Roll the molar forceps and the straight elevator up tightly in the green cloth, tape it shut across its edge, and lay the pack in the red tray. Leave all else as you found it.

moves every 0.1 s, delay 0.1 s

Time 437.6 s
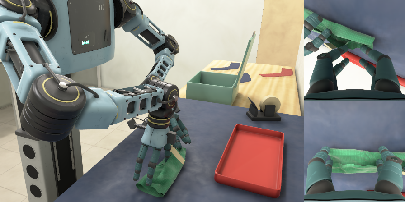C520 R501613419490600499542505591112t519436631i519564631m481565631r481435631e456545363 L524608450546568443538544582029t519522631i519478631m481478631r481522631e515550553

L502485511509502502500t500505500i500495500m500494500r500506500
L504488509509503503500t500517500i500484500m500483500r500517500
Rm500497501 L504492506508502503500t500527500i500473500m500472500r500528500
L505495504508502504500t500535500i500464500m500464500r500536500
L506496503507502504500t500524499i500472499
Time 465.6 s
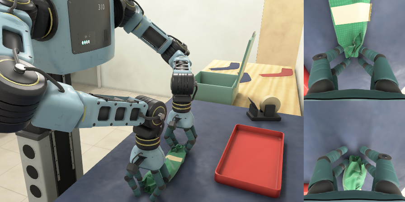C520 R497617399500600500409500542024t519478631i519518631m481523631r481481631e444534352 L523617455500600500409500542024t519511631i519471631m481484631r481516631e523552531

Rt500505500i500495500m500494500r500505500 Lt500495500m500505500r500495500
Rt500505500i500495500m500494500r500505500 Lt500495500m500505500r500495500
Rt500505500i500495500m500494500r500505500 Lt500495500m500505500r500495500
Rt500505500i500495500m500494500r500505500 Lt500495500m500505500r500495500
Rt500505500i500495500m500494500r500505500 Lt500495500m500505500r500495500
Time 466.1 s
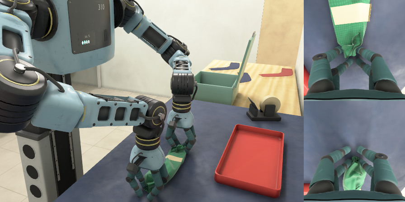C520 R497617399500600500409500542009t519486631i519511631m481516631r481487631e444534352 L523617455500600500409500542017t519504631i519471631m481491631r481509631e523552531

Rt500505500i500495500m500494500r500505500 Lt500496500m500505500r500495500
Rt500505500i500495500m500494500r500505500 Lm500505500r500495500
Rt500505500i500495500m500494500r500505500 Lm500506500r500494500
Rt500505500i500495500m500494500r500505500 Lm500506499r500494499
Rt500506500i500495500m500494500r500506500 Lt500493497i500511498m500512494r500488494
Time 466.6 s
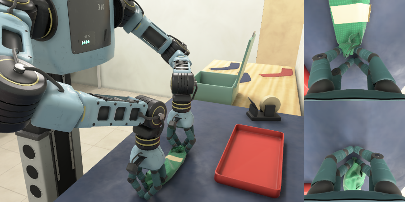C520 R497616399500600500409500542000t519492632i519506632m481510632r481493632e444534352 L523616455500600500409500542014t519500631i519471631m481494633r481506633e523552531

Rt500506499i500494499m500493499r500507499 Lt500482488i500531489m500529480r500471480
Rt500507499m500492499 Lt500474479i500545475m500542463r500458463
Rt500509496i500487494m500486494r500513494 Lt500476479i500543473m500544458r500456458
Rt500521488i500469480m500468480r500531480 Lm500543459r500457459
Rt500531477i500456461m500455462r500544462 Lt500476480
Rt500533474i500453455m500452456r500547455 Li500541474
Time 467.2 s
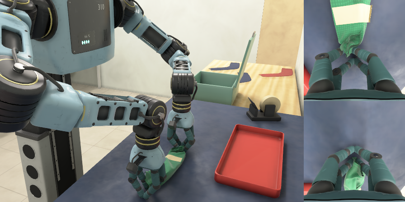C520 R497616399500600501409500542000t519497631i519505633m481509633r481494633e444534351 L523616455500600500409500542000t519495628i519479629m481496631r481505631e523552531

Rt500532475
Rr500546456
Rt499531476
hold
hold
Rt500531476
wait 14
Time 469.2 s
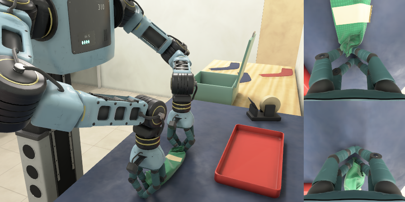C520 R497616399500600500409500542000t519497631i519505633m481509633r481494633e444534351 L523616455500600500409500542000t519495628i519479629m481496631r481505631e523552531

hold
hold
hold
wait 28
R500497500 L499495500
R500491501 L499490500
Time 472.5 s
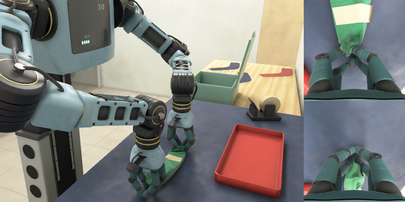C520 R497616399500600500409500542000t519497631i519505633m481509633r481494633e444534351 L523616455500600500409500542000t519495628i519479629m481496631r481505631e523552531

R500486501 L499485500
R499482501 L499482501
R498482501 L499481501
R499482501 L499482500
R500482501 L499482500
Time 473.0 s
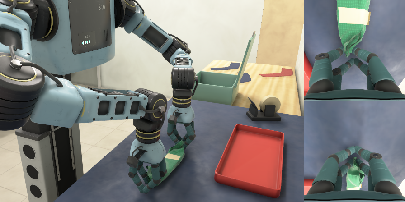C520 R497611399500600500409500542000t519497631i519506633m481509633r481494633e443532350 L523611455500600500409500542000t519495628i519479629m481496631r481505631e524551532

R500483501 L499483500e506493499
R499488501 L500487500
hold
L499497501
hold
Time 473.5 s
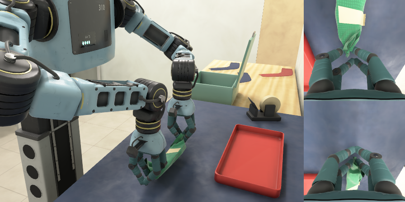C520 R497606399500600500409500542000t519497631i519506633m481509633r481494633e443530350 L523606455500600500409500542000t519495628i519479629m481496631r481505631e526549531

hold
hold
hold
hold
hold
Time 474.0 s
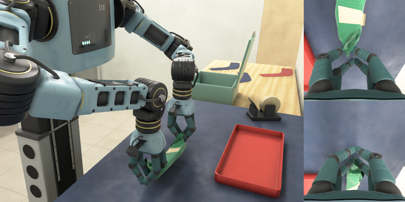C520 R497606399500600500409500542000t519497631i519506633m481509633r481494633e443530350 L523605455500600500409500542000t519495628i519479629m481496631r481505631e526549531

hold
hold
hold
hold
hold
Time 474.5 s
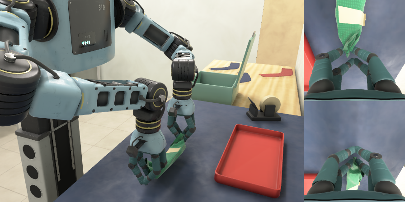C520 R497606399500600500409500542000t519497631i519506633m481509633r481494633e443530350 L523606455500600500409500542000t519495628i519479629m481496631r481505631e526549531

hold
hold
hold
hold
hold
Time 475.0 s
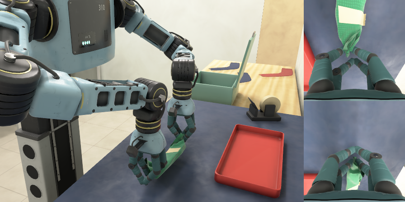C520 R497606399500600500409500542000t519497631i519506633m481509633r481494633e443530350 L523606455500600500409500542000t519495628i519479629m481496631r481505631e526549531

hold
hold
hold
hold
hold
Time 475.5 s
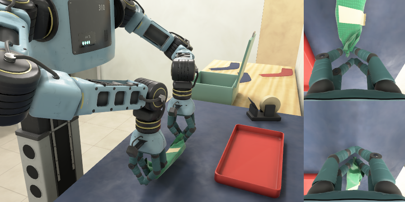C520 R497606399500600500409500542000t519497631i519506633m481509633r481494633e443530350 L523606455500600500409500542000t519495628i519479629m481496631r481505631e526549531

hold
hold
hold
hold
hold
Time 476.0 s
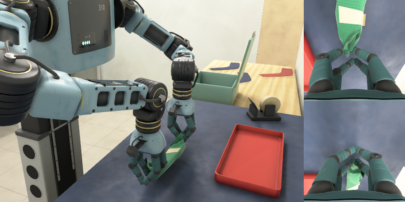C520 R497606399500600500409500542000t519497631i519506633m481509633r481494633e443530350 L523606455500600500409500542000t519495628i519479629m481496631r481505631e526549531

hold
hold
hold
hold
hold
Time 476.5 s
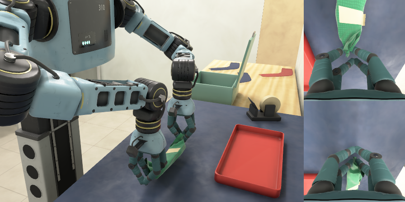C520 R497606399500600500409500542000t519497631i519506633m481509633r481494633e443530350 L523606455500600500409500542000t519495628i519479629m481496631r481505631e526549531

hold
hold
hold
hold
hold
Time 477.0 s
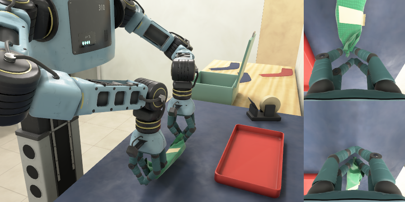C520 R497606399500600500409500542000t519497631i519506633m481509633r481494633e443530350 L523606455500600500409500542000t519495628i519479629m481496631r481505631e526549531

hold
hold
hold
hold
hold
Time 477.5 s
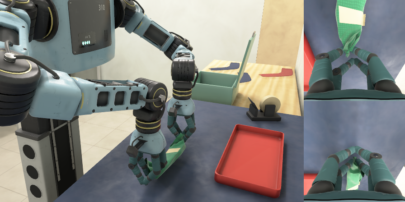C520 R497606399500600500409500542000t519497631i519506633m481509633r481494633e443530350 L523606455500600500409500542000t519495628i519479629m481496631r481505631e526549531

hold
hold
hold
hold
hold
